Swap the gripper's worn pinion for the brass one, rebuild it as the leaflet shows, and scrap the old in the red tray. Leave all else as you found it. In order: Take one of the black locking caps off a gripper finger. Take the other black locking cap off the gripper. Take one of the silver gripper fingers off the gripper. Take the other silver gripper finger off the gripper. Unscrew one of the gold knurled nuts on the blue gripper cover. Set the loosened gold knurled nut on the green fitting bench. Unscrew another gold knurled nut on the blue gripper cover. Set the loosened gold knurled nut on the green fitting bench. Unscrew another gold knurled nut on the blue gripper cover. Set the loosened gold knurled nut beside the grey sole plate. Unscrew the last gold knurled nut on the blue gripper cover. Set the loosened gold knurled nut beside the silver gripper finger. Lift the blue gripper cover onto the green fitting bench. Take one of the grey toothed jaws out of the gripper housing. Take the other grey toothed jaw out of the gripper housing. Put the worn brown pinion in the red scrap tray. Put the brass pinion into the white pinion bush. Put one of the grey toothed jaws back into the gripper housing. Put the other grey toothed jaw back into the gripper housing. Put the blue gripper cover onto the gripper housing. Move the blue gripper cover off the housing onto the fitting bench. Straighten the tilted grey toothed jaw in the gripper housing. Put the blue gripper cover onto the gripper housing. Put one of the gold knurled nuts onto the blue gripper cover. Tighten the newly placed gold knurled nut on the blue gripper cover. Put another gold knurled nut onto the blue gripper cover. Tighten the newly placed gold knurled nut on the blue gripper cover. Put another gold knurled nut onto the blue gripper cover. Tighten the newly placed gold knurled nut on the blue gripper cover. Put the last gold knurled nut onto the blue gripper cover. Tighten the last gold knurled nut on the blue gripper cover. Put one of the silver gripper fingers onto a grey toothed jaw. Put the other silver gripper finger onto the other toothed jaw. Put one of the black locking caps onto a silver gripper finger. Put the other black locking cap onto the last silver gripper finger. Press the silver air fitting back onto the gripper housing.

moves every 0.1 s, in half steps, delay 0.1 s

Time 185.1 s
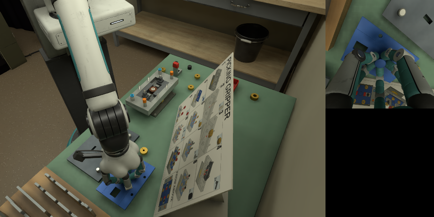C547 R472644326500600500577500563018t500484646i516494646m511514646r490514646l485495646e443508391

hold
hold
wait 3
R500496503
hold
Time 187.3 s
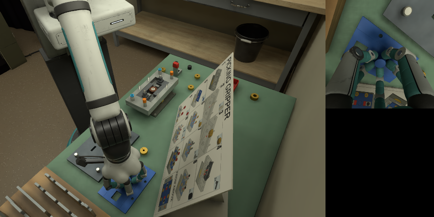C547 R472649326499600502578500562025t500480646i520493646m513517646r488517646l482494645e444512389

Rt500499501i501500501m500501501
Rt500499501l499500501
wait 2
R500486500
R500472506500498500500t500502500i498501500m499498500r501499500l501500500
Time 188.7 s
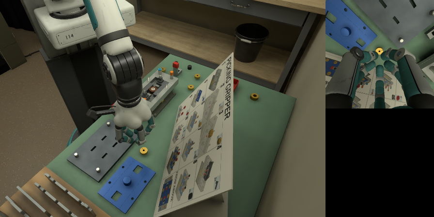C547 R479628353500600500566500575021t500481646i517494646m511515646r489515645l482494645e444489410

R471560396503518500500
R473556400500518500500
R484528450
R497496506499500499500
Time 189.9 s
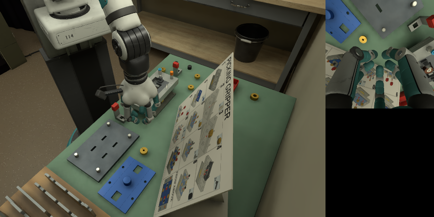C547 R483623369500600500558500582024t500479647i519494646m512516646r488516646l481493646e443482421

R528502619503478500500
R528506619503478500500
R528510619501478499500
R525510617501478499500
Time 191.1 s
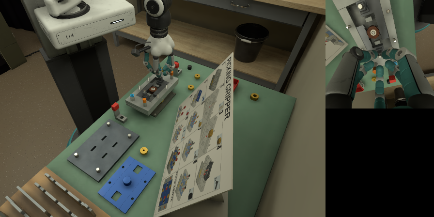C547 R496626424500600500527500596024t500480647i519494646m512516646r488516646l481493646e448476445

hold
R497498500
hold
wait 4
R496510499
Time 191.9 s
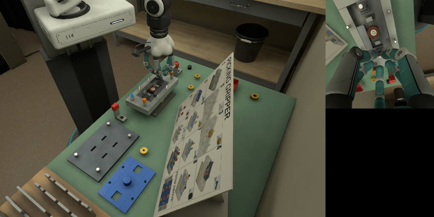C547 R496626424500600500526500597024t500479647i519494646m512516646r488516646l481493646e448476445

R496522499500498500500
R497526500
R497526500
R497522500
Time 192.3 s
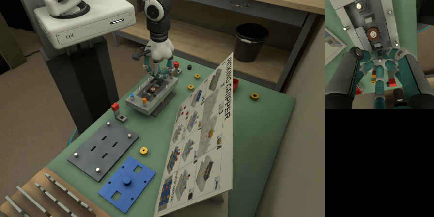C547 R496629424500600500525500597024t500479647i519494646m512516646r488516646l481493646e451478443

R497516500t500502499i499500500m499499500r501499500
Rt500505499i496501500m497496500r503497500l503501500
Rt500505500
R497498500i496501500m497496500r503496500l504501500
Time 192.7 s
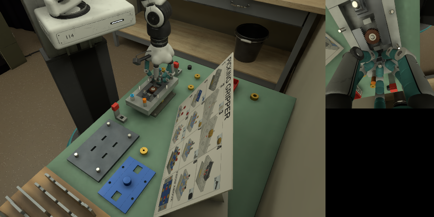C547 R496634424500600500525500597021t500481646i518494646m511515647r489515646l481494646e455480442

Rt500504500i496501500m497496500r503496500l504501500
Rt500505500i496501500m500499500r502496500l504501500
Rt500505500i495502500r500499500l504502500
Rt500504500i499500500m500500499l504502500
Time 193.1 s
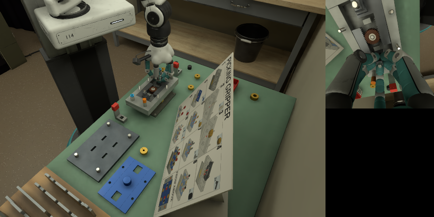C547 R496634424500600500525500597012t500487646i514495647m509512647r492512647l485495646e454480442

Rt500499499i500500499l504502500
Rt500499499l505501500
Rt500506497i491503496m495493496r505492496l507502496
Rt500516491i478507486m487483487r513482486l519506486
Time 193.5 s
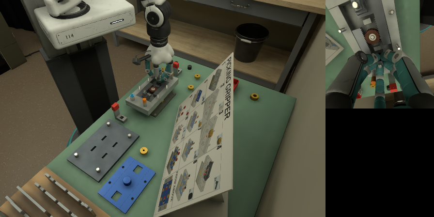C547 R496634424500600500525500597013t500487646i514495647m510513647r491512647l488496647e454480442

Rt500520488i472509481m483478482r516477481l525508480
Rl524508481
Rt500520487i472509479m483481482r516477479l525508480
Rt500522485i470510476m482479479r518474476l528509476
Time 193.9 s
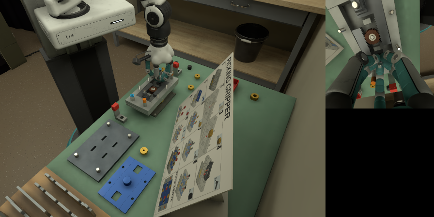C547 R496634424500600500525500597008t500490646i512496646m508509645r492511646l489497646e455480442

Rt500524483i467510472m480477476r520472472l531510473
Rt500524482i466511471m479476475r520471471l532510472
R497490500
R497482500
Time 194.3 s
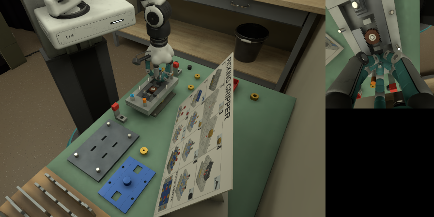C547 R496634424500600500525500597007t500491646i511496646m508509645r493511646l489497646e454480442

R499476501
R499474501
R500466500
R500460500m479477476r520470471
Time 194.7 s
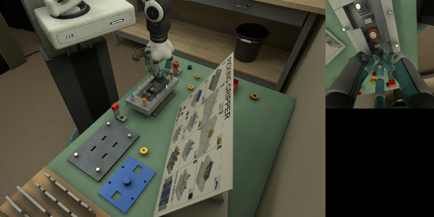C547 R496629424500600500525500597007t500491645i511497646m508509645r492511646l489497646e451478443

R497472500
R499482501
R514464505i467509472m480477476r521471471
R536440512
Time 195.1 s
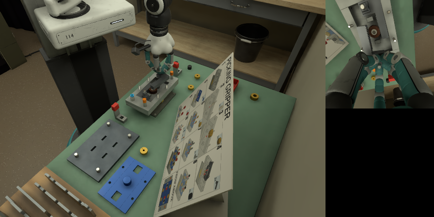C547 R497623424500600500525500597006t500491645i511498646m506509645r491510646l489496646e446475445

R563442521499500499500t499524482i467508472m481477477r522472471l531512472
R589462528
R599502530499500499500
R593538527t499524482i467507473m482477477l531513472
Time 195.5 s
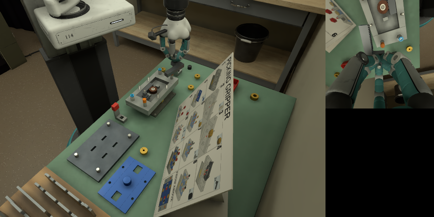C547 R513614429501600499525501597007t500491645i510498645m506510645r491510646l489496646e446474449

R576568522499500499500
R559584517497500497500
R544582514
R534568513t499524482i467506473r523473471l531514472
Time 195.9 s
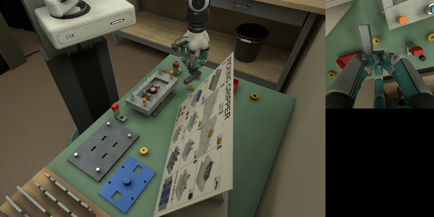C547 R528627434500600498525502597006t500491645i510498645m506510645r491510646l489496646e465485448

R524546509t499524482
R513526504t498524482m482477478
R503510503t498524482l531514472
Rt498524482
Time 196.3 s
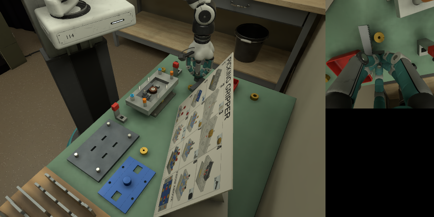C547 R535639436501600498525502597006t500491645i510497645m506510645r491510646l489496646e475494448

Rt498524482l531515472
R497496500499500499500t498524482r524472471
Rt498524482i467506473
Rt498524482i467505473r524472470
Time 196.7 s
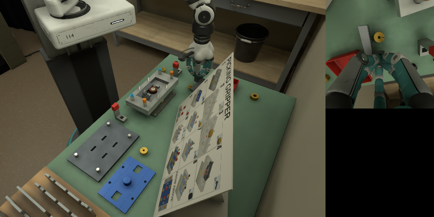C547 R535640436502600497525502597006t500491645i510497645m506510645r491510646l489496646e475494448

R497496500500498500500t498524482m483477478
R497498500497488500500t498524482
R497500500496480502500t497524482
R496500502496484502500t497524482
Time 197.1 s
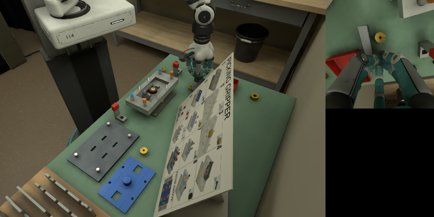C547 R535640436502600496519503598006t500491645i510497645m506509645r491510646l489496646e475494448

R497500500496492502500t497524482
R497510500496490502500t497524482
R497520500496484502500t497524482m482478479
R496518502497488500500t497524482
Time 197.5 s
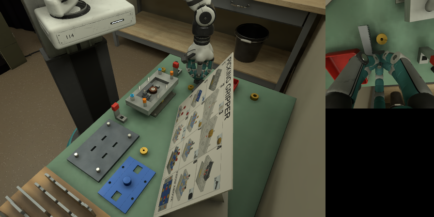C547 R535641436501600494511506599007t500491645i510496645m506509645r491510646l489497646e477495449

R496514502t498519487i475506482m486482485r519478479l525512480
Rt499507496i491502494m495494495r507492494l509504494
Rt500499500i501500500m500500499r500500501l499500500
Rm500500499r500501500
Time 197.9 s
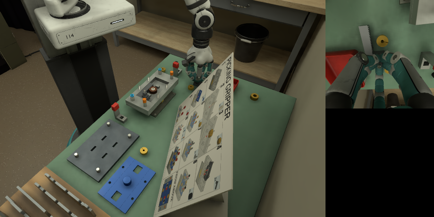C547 R535645436501600493505507600007t500490646i510496646m507510645r491511647l489496646e479497449

R497500500m500501500r500501500
Rt500500499i500500499r500500499l500500499
Rt500498499i502499499m501502500r498502499l498500499
Rt500492499i506498500m504506500r496505499l493498499
Rt500491500m506508500r496506499l492498499
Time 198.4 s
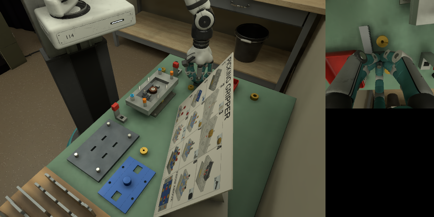C547 R535645436501600493506507600012t500488646i513495646m508512645r490513647l486495646e479497449

Rt500494501i505499501m504505501r498504500l495498501
Rm502502501r501501500
Rm500499501r501499501l500500501
Ri501500500
hold
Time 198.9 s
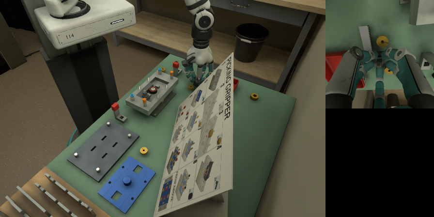C547 R535645436501600493506507600025t500480646i519494646m512517646r487517647l480493647e479497449

hold
R497482500
R496466499500502500500
R486454492501516499500
R468448481503534497500
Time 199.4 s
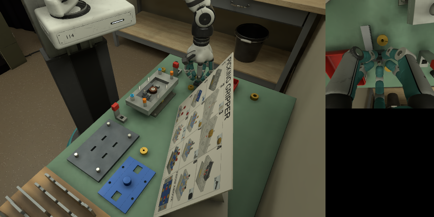C547 R535643436501600493506507600025t500480646i519494646m512517646r487516647l480494647e477495449

R444436466503560497500
R431432460503576497500
R461466480501540499500
R504508507500490500500
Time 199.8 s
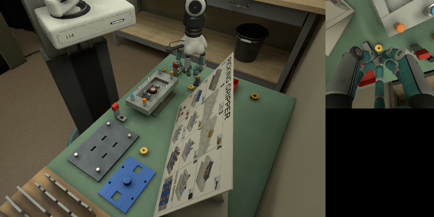C547 R526630430501600494540505592025t500480646i519494646m512517646r487516647l480494647e464484447

R542538526497454503500
R546542530496448504500
R496498499500502500500
R437446462504566496500
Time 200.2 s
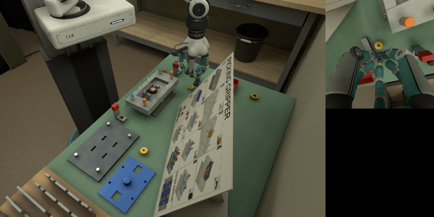C547 R530634433500600493525506597025t500480646i519494646m512517646r487516647l480494647e470489448

R406426445504596493500
R404436445503602494500
R409462445503604497500
R409486445504606498500
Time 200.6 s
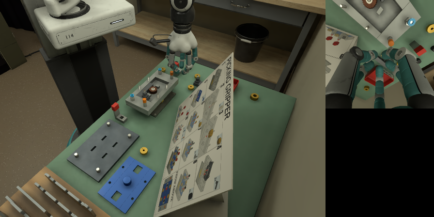C547 R513622422501600496577502563025t500480646i519494646m512517646r487516647l480494647e453478445

R409506445504604498500
R409518445504602498500
R418522450503590500500
R431518460501576501500
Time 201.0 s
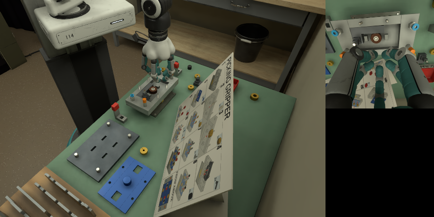C547 R494622410501600499599499488025t500480646i519494646m512517646r487516647l480494647e444475441

R451512473501554501500
R468508484500532500500
R484502491500516500500
hold
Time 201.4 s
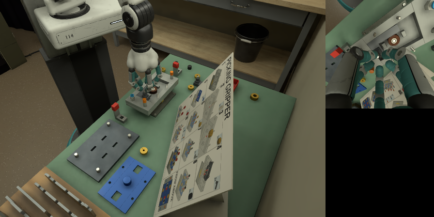C547 R483626403501600500585499447025t500480646i519494646m512517646r487516647l480494647e442476436

R497498500
hold
R496500502
R496508502
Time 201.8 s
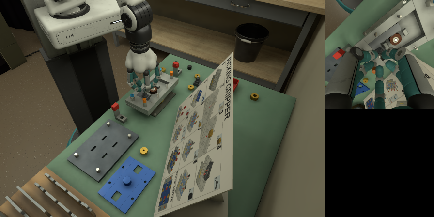C547 R482626403500600500584500445025t500480646i519494646m512517646r487516647l480494647e442476436

R497518500
R499526501
R499530501
R497524500
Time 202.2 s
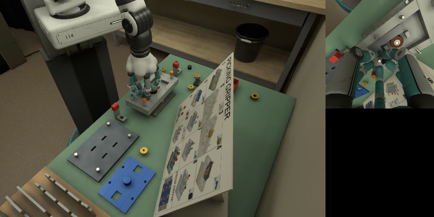C547 R482631403500600500584500445025t500480646i519494646m512517646r487516647l480494647e444477434

R497516500t500501500i499500500m499499500r502498500l502500500
R496508502t500505500i496501500m497497500r504496500l505501500
hold
R497498500t500505500i496501500m497496500r504495499l505502500
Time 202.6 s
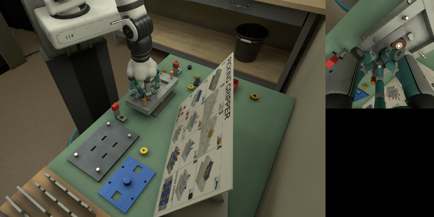C547 R482634403500600500584500445022t500481646i518494646m512516646r489515647l482494647e448480431

Rt500505500i496502500m498496500r504495499l505502500
Rt500505500i496502500m498496500r501499499l505502500
Rt500505500i496502500m497496500l505502500
Rt500499500i495501500m500500499l501500499
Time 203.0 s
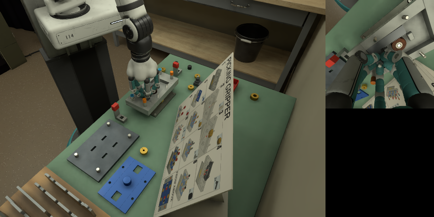C547 R482634403500600500584500445012t500487647i514496647m509512647r491512647l487496647e448480431

Rt500505497i493502496m495494496r505493496l508502495
Rt500515491i481506487m487482486r513481487l521506486
Rt500524484i471509475m481473476r519472476l532510475
Rt500525482i468510472m480471472r521471472l535511471
hold
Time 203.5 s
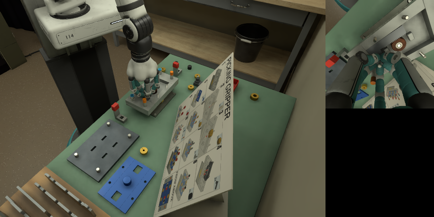C547 R482634403500600500584500445009t500489646i511497646m507511646r492511646l488496647e448480431

Rr519472473
R496498502500500500500r516472475l534511470
Ri469509473
hold
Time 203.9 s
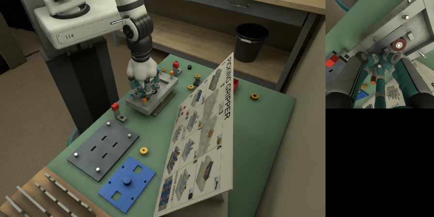C547 R482634403500600500584500446007t500489646i511497646m507511646r495511645l489496647e448479431

hold
R496490502
R496482502
R497478500t500525481m482473474r515472475l534510470
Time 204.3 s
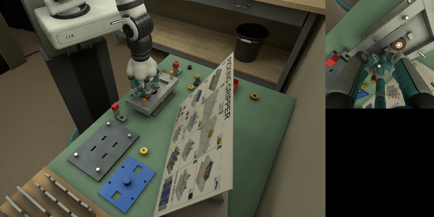C547 R482633403500600500584500446007t500489646i511497646m507510645r495510645l489497646e447479432

R497474500
R499464501
R499460501
R497472500r514472476
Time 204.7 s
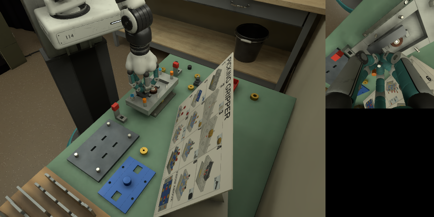C547 R482628403500600500584499446007t500489646i511497646m507510645r495510645l489497646e443476435

R498484493
R505468469
R511446439501500501500
R514454412i469509473m483472475r513472476l534510470
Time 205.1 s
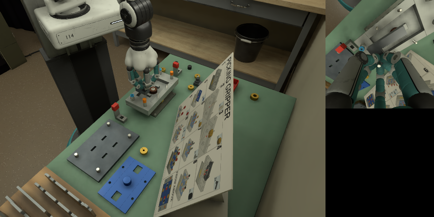C547 R483620398500600500584500446007t500489646i510497646m507510645r494510645l489496646e439475437

R515478405501500501500
hold
R500500492
R502508469500500500500
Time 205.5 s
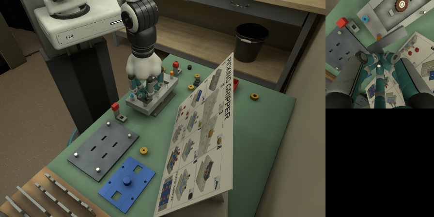C547 R486616384499600501584501445007t500488646i510497646m506510645r494509645l489496646e440477431

R512520420t500526481m484473476r513472477
R515546405503500500500
R512568420
R507576455500500500500
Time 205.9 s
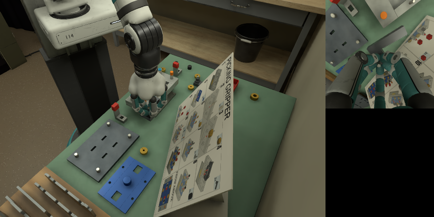C547 R489624368499600503584502445007t500488646i510497646m506510645r494509645l489496646e446483421

R501570484
R499550499t500527480i469509473m485473476r512472477l535510469
R497530500
R496512502
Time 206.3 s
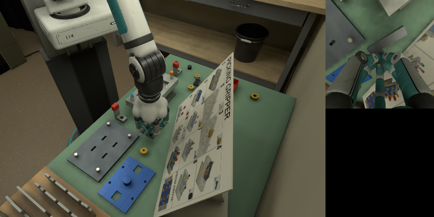C547 R490638364498600502584503445007t500488646i510497646m506510645r494509645l489496646e452493410

R497502503
Rm486473477r512473478l535510470
hold
R497498500
R497510500501494501500
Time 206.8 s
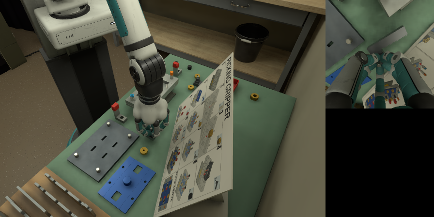C547 R490640364499600502584502446007t500488646i510497646m507510645r494509645l489496646e453494410

R499522499502486504500
R499522499
R499518501t500521486i475507481m489480485r509478485l528508479
R496508502t500508496i491502495m496492496r503492496l510503494
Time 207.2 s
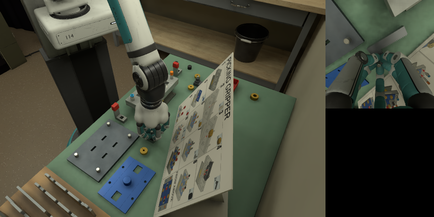C547 R490644364497600502587504451007t500488646i510497646m507510645r494509645l489496646e455498408

R497500500t500499500i500499500m499500500r499500500l499500500
Rm500501500
Rt500500499i500500499r499501499
Rt500500499i500500499m500501499r499501500l500500499
Rt500498499i502500499m501502499r498502500l498499499
